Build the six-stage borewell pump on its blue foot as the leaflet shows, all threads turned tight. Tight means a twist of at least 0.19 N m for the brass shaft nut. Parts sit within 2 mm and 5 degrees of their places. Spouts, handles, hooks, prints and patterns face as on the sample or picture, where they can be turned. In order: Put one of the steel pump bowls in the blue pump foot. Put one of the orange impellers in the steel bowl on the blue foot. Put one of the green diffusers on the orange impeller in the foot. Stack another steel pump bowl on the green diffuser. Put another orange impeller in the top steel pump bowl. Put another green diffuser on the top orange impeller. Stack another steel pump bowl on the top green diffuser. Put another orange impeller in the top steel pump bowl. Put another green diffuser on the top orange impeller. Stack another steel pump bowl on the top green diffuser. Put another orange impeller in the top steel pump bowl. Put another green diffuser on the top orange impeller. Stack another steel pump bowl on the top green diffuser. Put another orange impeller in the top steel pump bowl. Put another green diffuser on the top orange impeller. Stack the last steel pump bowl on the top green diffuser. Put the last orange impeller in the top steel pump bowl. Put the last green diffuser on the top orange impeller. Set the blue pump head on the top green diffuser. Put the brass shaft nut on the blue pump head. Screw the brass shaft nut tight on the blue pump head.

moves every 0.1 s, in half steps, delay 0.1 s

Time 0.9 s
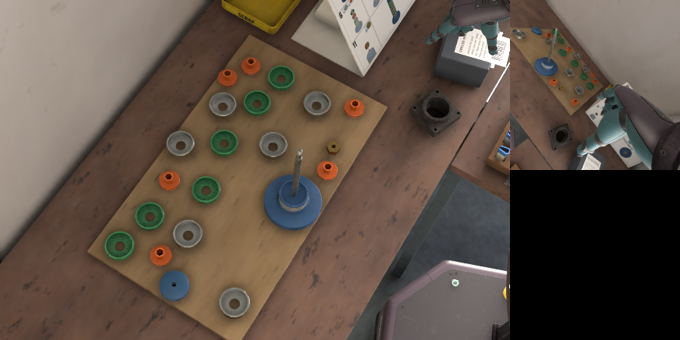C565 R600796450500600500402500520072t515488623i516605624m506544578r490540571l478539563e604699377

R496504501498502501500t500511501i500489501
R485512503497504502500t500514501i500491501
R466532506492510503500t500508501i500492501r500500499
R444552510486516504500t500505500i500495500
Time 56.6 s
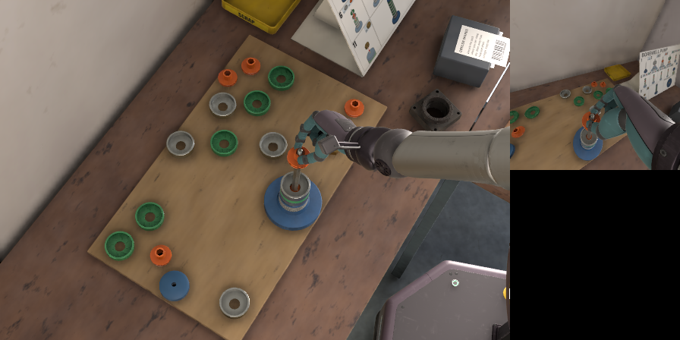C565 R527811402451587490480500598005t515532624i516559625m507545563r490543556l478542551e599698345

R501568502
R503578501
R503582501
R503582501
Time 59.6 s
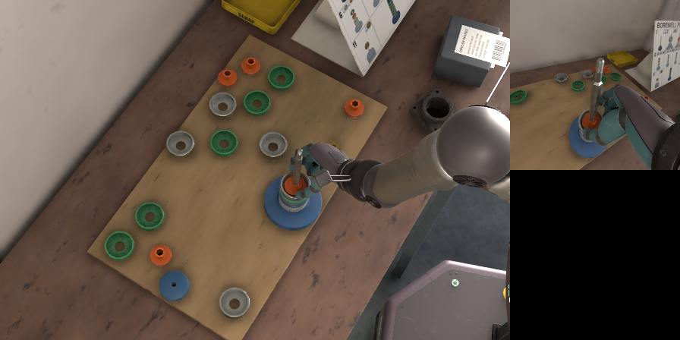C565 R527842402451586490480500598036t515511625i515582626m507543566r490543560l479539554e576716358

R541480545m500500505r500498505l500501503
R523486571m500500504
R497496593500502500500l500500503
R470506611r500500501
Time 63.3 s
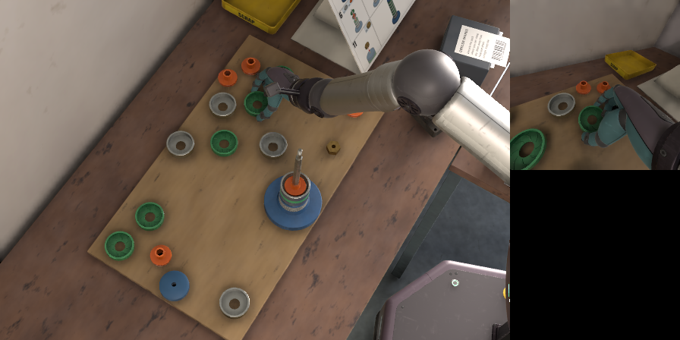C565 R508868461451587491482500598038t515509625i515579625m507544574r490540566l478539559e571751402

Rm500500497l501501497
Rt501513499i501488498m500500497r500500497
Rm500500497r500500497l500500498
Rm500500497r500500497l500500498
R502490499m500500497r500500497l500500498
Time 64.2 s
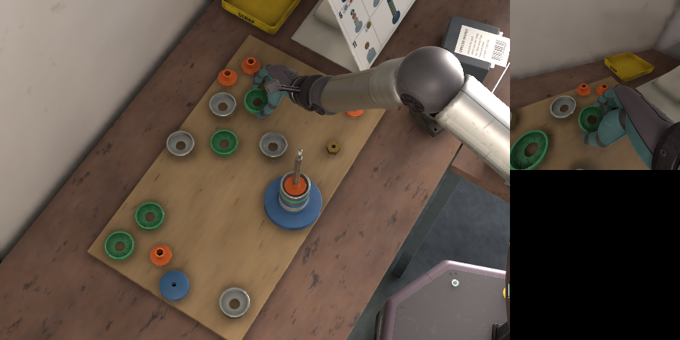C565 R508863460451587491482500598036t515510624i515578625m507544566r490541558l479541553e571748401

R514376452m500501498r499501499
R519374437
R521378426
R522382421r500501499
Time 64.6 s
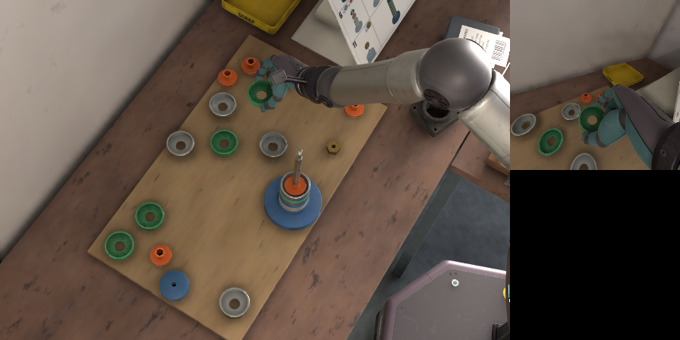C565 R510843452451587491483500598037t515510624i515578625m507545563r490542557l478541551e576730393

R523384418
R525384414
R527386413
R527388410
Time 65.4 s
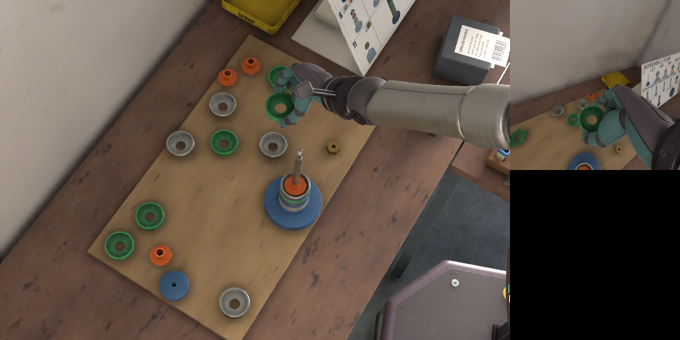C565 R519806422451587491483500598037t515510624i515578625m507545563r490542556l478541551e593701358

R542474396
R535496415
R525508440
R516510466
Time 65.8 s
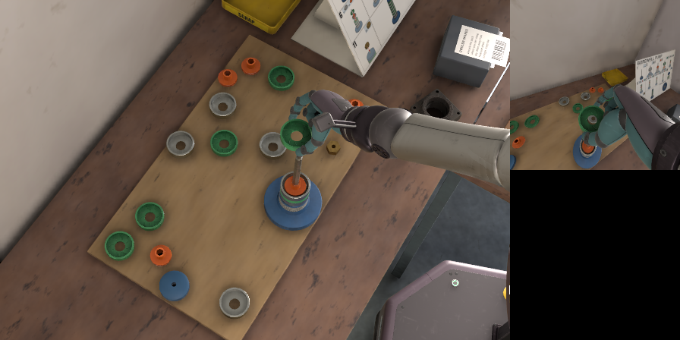C565 R525802406451586491483500598037t515510624i515578625m507545563r490542556l478541551e602697339

hold
hold
hold
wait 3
R504500502
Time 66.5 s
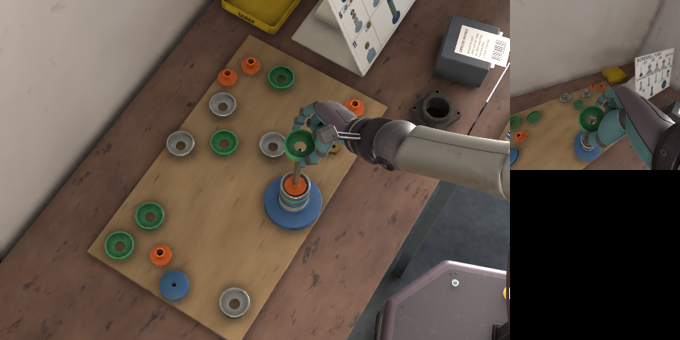C565 R526803403451587491482500598037t515510624i515578625m507545563r490542556l478541551e603698335

hold
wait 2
R501516502
R501536502
R503564501e451524516
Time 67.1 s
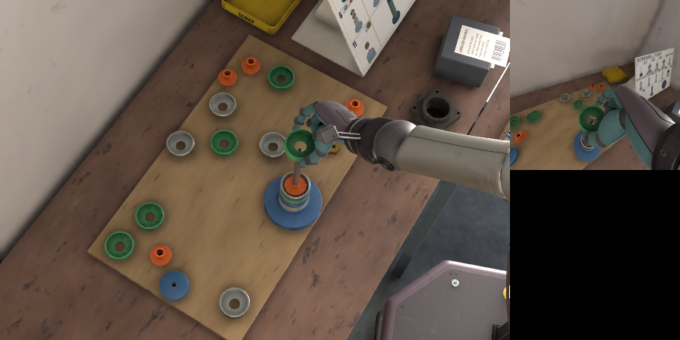C565 R526804403451587491482500598037t515510624i515578625m507545563r490542556l478541551e602698336

R503582501e434534520
R504596499e423544525
R503600501
R506602501
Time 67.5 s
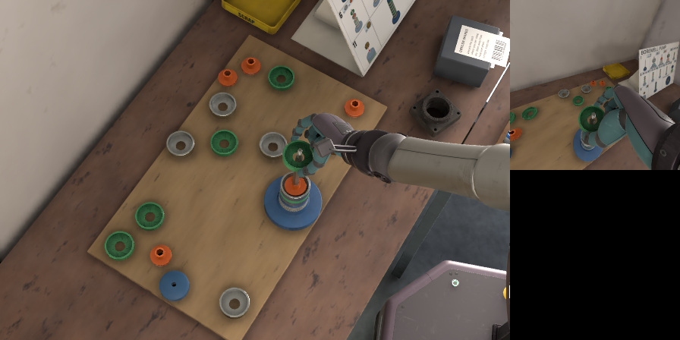C565 R526816403451587491483500598037t515510624i515578625m507545563r490542556l478541551e593703339

R504600502
R504592499
R503580501
R503560501
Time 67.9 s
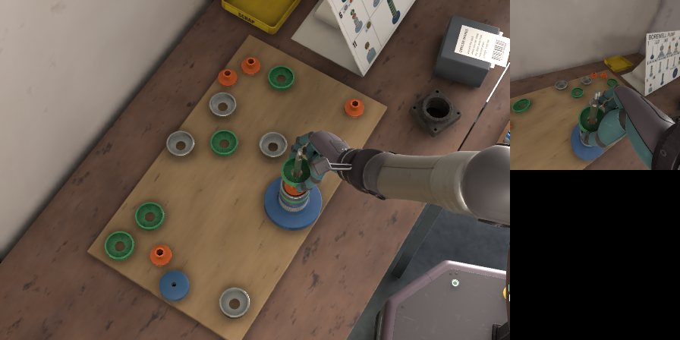C565 R526833403451587491482500598037t515510624i515578625m507545563r490542556l478541551e579713343

R503542501
R503528501
R503520501
R503516501
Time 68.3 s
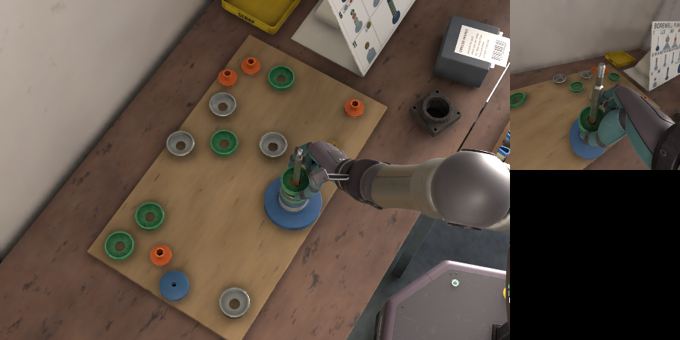C565 R526842403451587491482500598037t515510624i515578625m507545563r490542556l478541551e573720344

R503512501
hold
R501502502
hold
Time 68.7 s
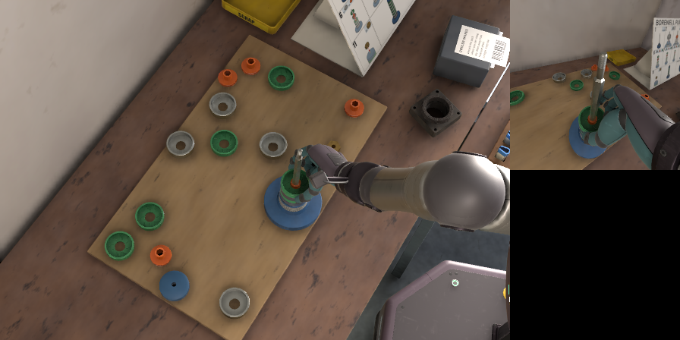C565 R526844403451587491482500598037t515510624i515578625m507545563r490542556l478541551e571722345

hold
Rt501506500i501494500
R503502501t499500500i500499500
R503500501t500498500i500502500
R504498502t500496500i500504500
R517494503t500490500i500512500m500499503r500499502l500499502
R533488510500498500500t500492500i500512500m500499506r500497503l500499504
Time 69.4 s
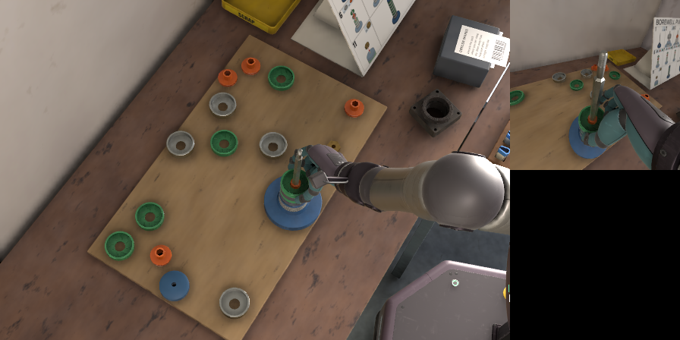C565 R526845403451587491482500598040t515507624i515581625m507545563r490542556l478541551e571722345

R553484525500496500500t500497500i500508500r500499506l500499503
R563484545500492500500i500502500m500500506r500499504l501499505e515476567
R550496572500484500500m500500505r500500503l501499504e509490602
R523512593500476500500m500500504r500500502l501499504
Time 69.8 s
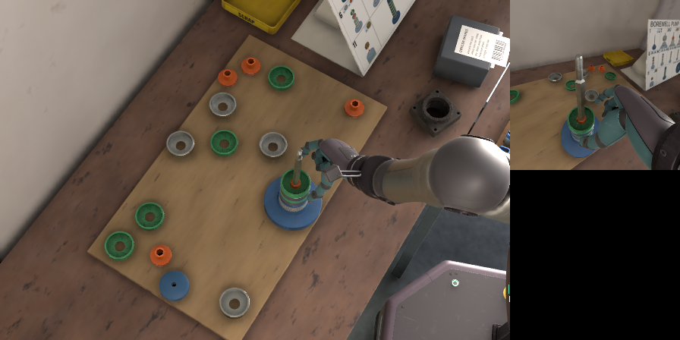C565 R533843406451587490481500598052t515501625i515592625m507544569r490540561l478540555e573719351

R483528602500472500500m500500503r500500502l500500502
R447536602498470501500r500500502
R420540593498472501500r500500502
R408544582500474500500r500500502e489560596
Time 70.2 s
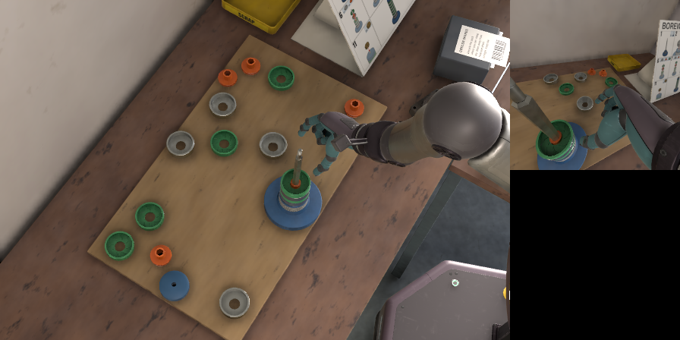C565 R533846421453587483466500594051t515501625i515592625m507544574r490540564l478539559e573722372

R419552563501480502500e481570570
R439560542501486502500
R465556523501492502500
R485544510
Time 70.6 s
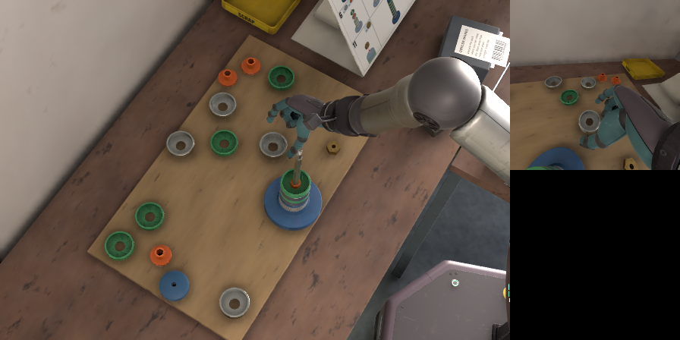C565 R519855433456587477454500589051t515502625i515592625m507544574r490540566l478539559e571732386

R495526503
hold
hold
hold
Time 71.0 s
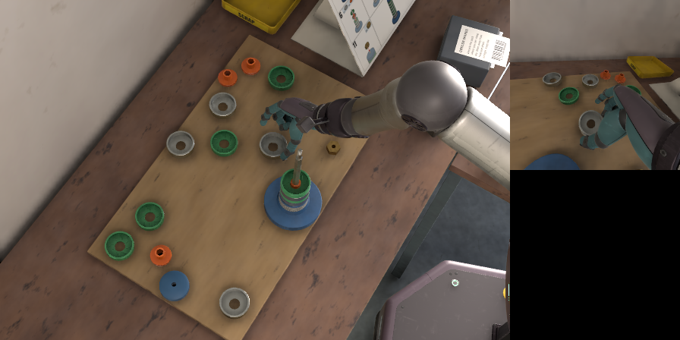C565 R517861435456586476453500588051t515502625i515592625m507544574r490540566l478539559e569738389

hold
hold
hold
R501498497
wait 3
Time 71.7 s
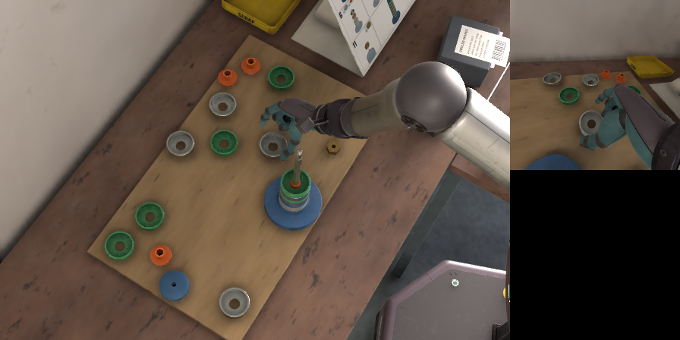C565 R516861434456586476453500588051t515502625i515592625m507544574r490540566l478539559e568738388

hold
R502514499t500504500i500495500
R503528498
R503536498t500504500i500495500
R502534499t500504500i500495500
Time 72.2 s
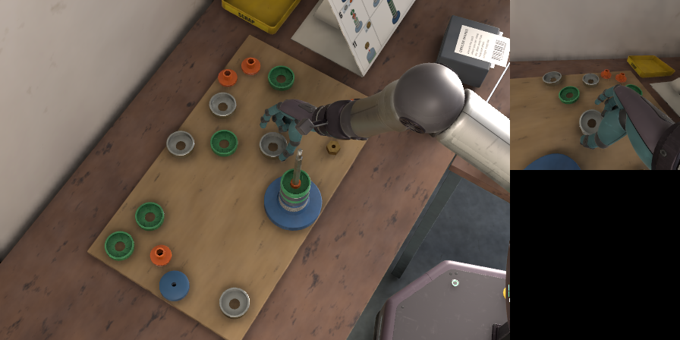C565 R516863434456586476453500588047t515504625i515588625m507544574r490540566l478539559e568740388

R502524499t500504500i500495500
Rt500504500i500495500
R502504499t500504500i500495500
Ri500495500
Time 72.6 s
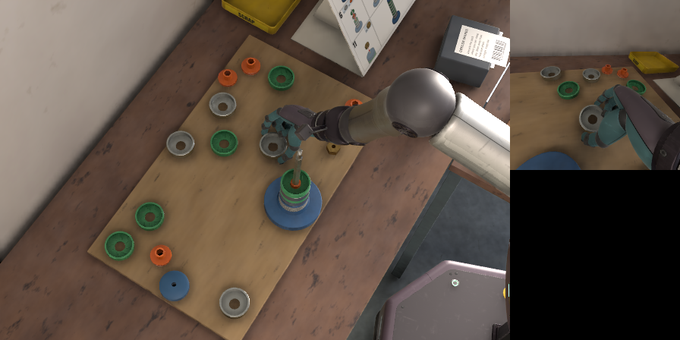C565 R516867434456586476453500588040t515509625i515582625m507544574r490540566l478539559e566744389

Rt500504500i500495500
Rt500501500i500498500
Rt500506500i501494500m500500498r500501499l501500499
Rt500511499i501490499m500500497r500500497l501500497
Rt500512499i501489499m500500497
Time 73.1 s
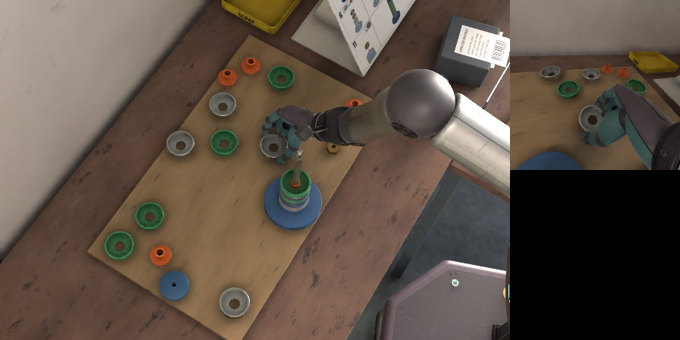C565 R516868434456586476453500588036t515510625i515579625m507544574r490540566l479539559e566744389

Rt500513499i500488498m500500497r500500497
Rm500500497r500500497l500500498
Ri501488498m500500497l501500498
R503492501m500500497r500500497l501501498
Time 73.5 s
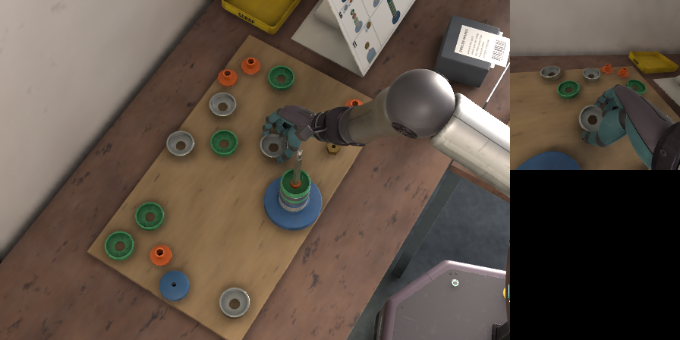C565 R517868434456586476453500588035t515511624i515578625m507544570r490540562l479539556e566744389

R503476501m500500497r500500497l500501498
R503448498
R506414494t501513499m500500497r500501498l500500498e528428484
R509386489e544402476
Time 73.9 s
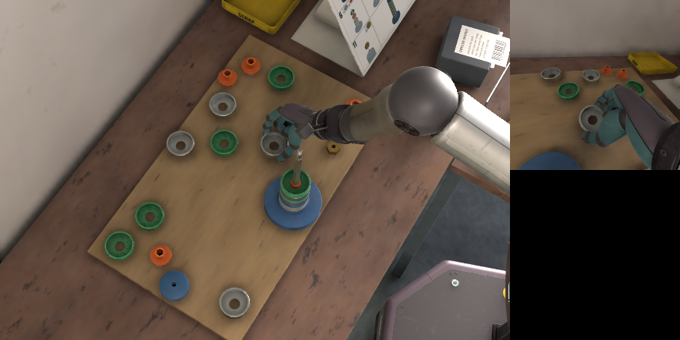C565 R517865434456586476453500588035t515511625i515578625m507544566r490540559l479540553e567741389

R514370481500498500500m500501497r500501498l500501498e558388471
R520364475
R524364467
R527364465r499502499
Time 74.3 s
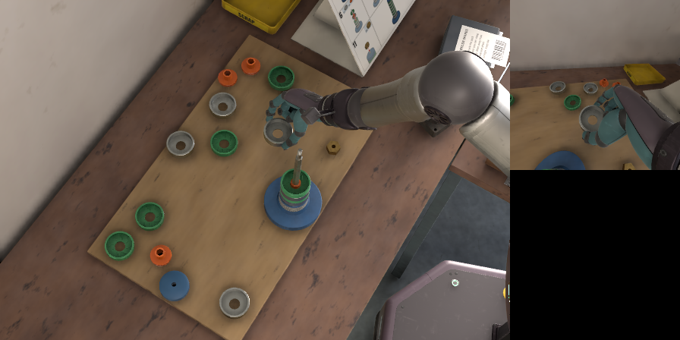C565 R518845431456586476453500588035t515511625i515578625m507545563r491541557l478541551e576724384

R528364462
R526366459
R525368455
R523376444
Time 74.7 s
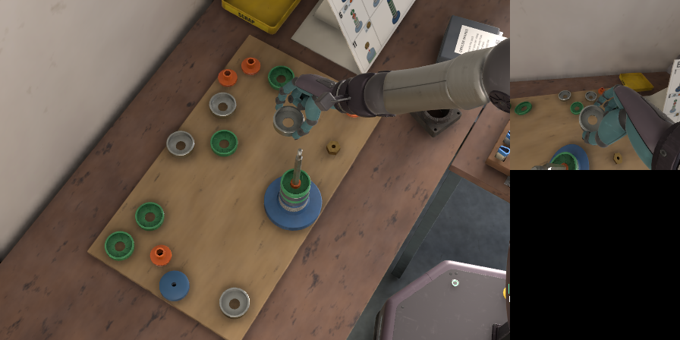C565 R523822425456586476453500588035t515511625i515578625m507545563r490543556l478541551e593705378

R515390428
R509420415
R504456408
R504486418499500498500
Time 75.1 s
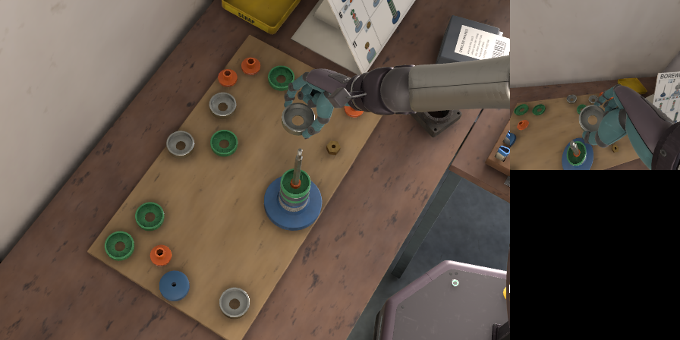C565 R525803415455586477453500588035t515511625i515578625m507545563r490543556l478541551e611694369

R505504439
R507508464
R506506484
R504502495
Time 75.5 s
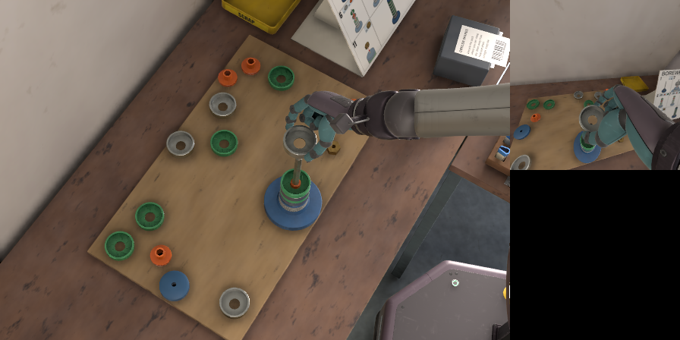C565 R526802403456587476453500588035t515511625i515578625m507545563r490543556l478541551e612692360

hold
hold
hold
R503514501
R503534501e457516483
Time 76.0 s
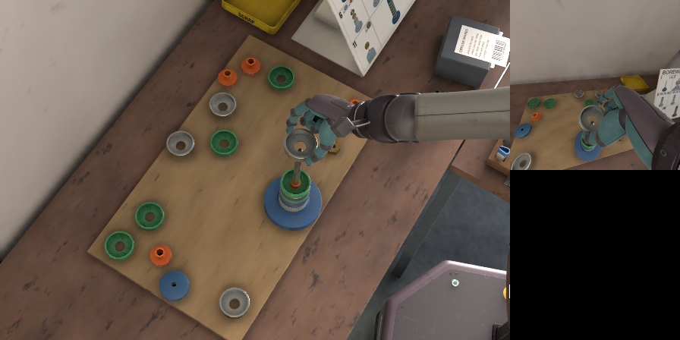C565 R526802402456587476453500588035t515511625i515578625m507545563r490543556l478541551e611692359

R503560501e428530478
R502580499e409542478
R503592501e399552485
R504596499e397560489
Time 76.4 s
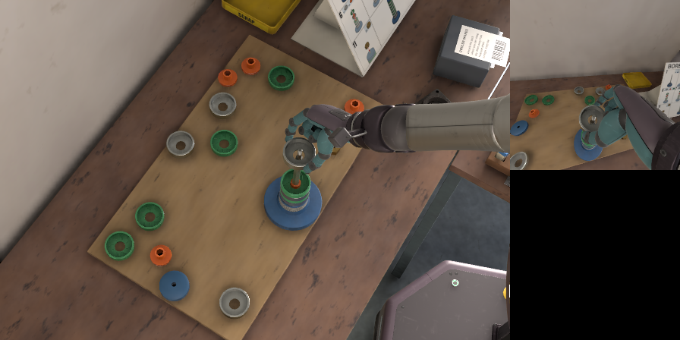C565 R526813402456587476453501588035t515511625i515578625m507545563r490543556l478541551e602696356

R506598501e399568492
R504596499e406574495
R504588502
R503576501
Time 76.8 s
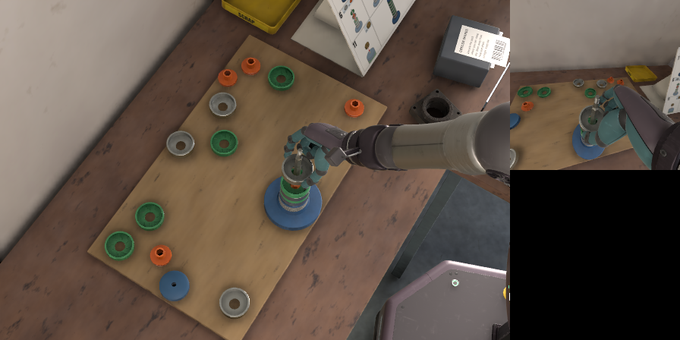C565 R526829402456587476453501588035t515511625i515578625m507545563r490543556l478541551e585707355

R503556501t502513499
R503538501
R503524501
R503516501
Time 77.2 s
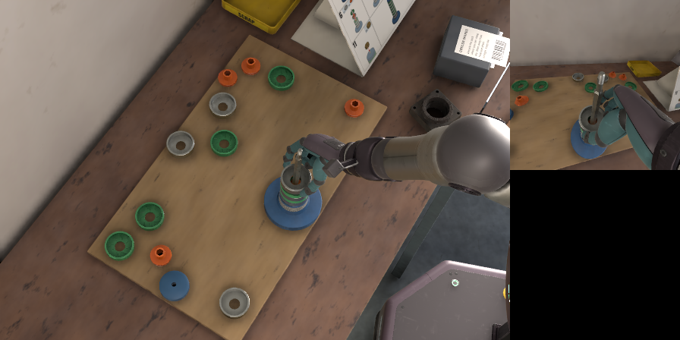C565 R526839402456587476453500588035t516511625i515578625m507545563r490543556l478541551e575716355

hold
hold
hold
hold
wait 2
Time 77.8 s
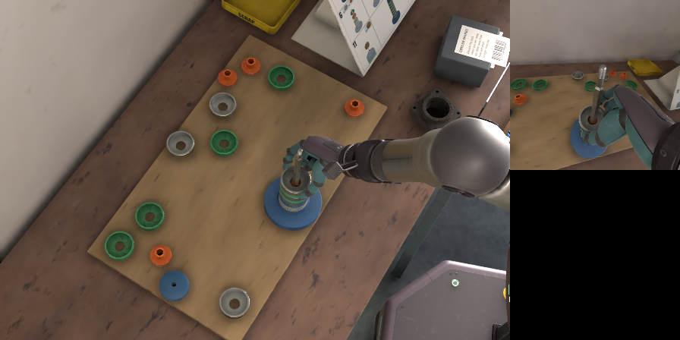C565 R526841402456587476453500588035t516511625i515578625m507545563r490543556l478541551e574718355

hold
R502500503
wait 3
R503500501t500509499i500491499
R503502501t500503500i500497500
R503500501t500499500i500501500
R506498501t500497500i500503500
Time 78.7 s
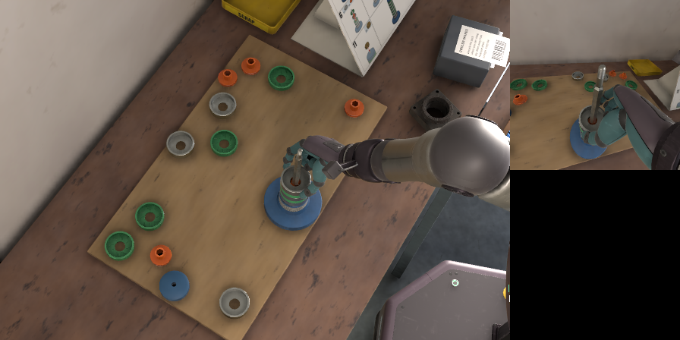C565 R526841402456587476453500588037t516510625i515578625m507545563r490543556l478541551e573718355

R516492506t500495500i500505500
R532486515t499489500i500513500m500499505r500500503l500500503
R548480526t499494500i500511500m500498507r500499504l500499503
R556476530i500507500m500499509r500498507l501498506
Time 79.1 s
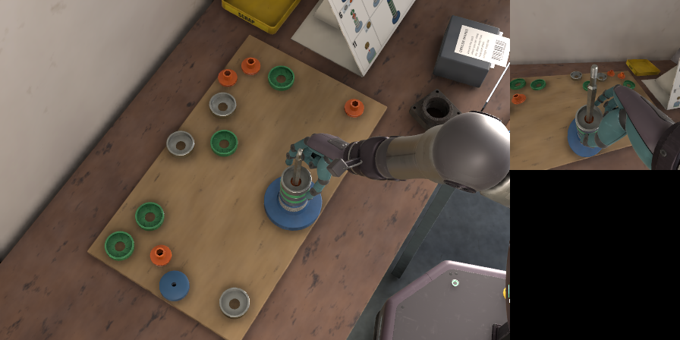C565 R529840404456587476453500588049t515502625i515588625m507544565r490542558l478541552e574717356

R544482524i500501500r500499504l500499503
R526490514m500501504r500501503l500500503
R511496505r500500502l500500502
Rr500500502
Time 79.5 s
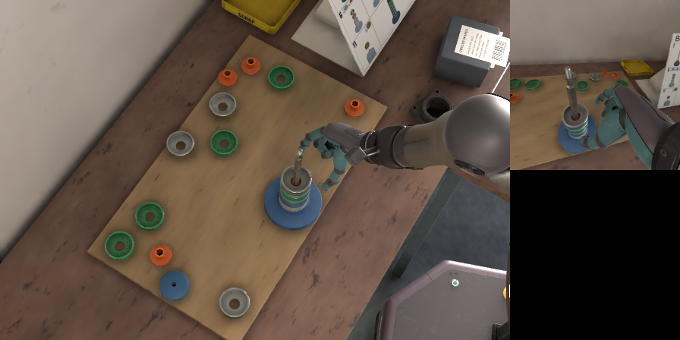C565 R535837407456587476453500588051t515502625i515592625m507544573r490542563l478540557e578714361

hold
Rm500500501r500500502l501500501
R500492500t500511500i500488500r500499502l501499501
R497478499
R492452498t500511500i500489500
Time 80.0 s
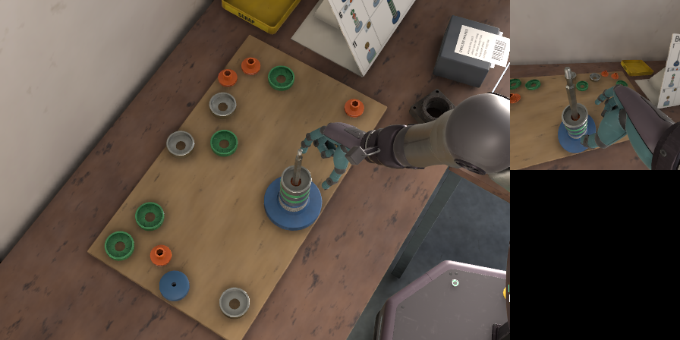C565 R535837407456587476453500588043t515507625i515585626m507544574r490541566l479539559e578714361

R483422497501502502500t500510500i500488500e565442479
R471398493t500509500i500495500e589428475
R461382488499504503500t500509500i500495500e602426476
R445384481t500500499i500496499e595438481
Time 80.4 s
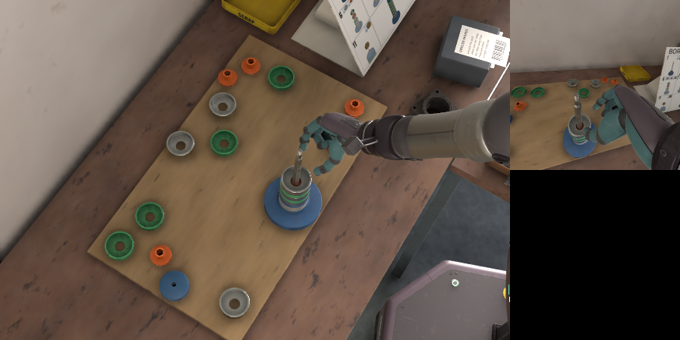C565 R532824407456587477453500589025t515519625i515574626m507544574r490540566l479539559e587705358

R427398474t500504499i501490499m500500498r500500498l500501499
R409428464500502500500t500501500i500498500m499500500r500500499l500501500
R394460455t501506499i501497499m500500499r500500499l500500499
R387494448t500500501i500501500m500500501r500500501l500500501
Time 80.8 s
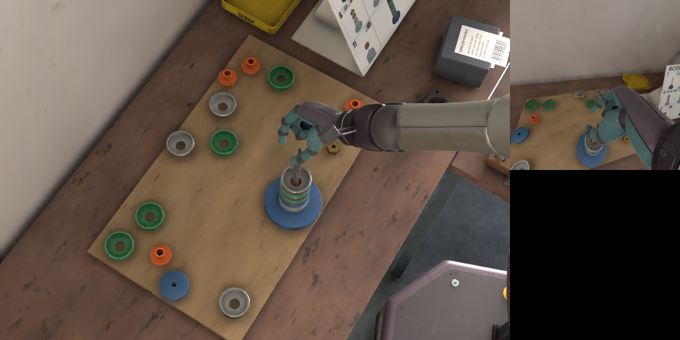C565 R519808402455586477455500589019t515523624i515568625m506544573r490540565l479539559e600697355

R385524446t500500501i500502500
R388546447i499503501
R394560448500498500500
R398570450t500500499
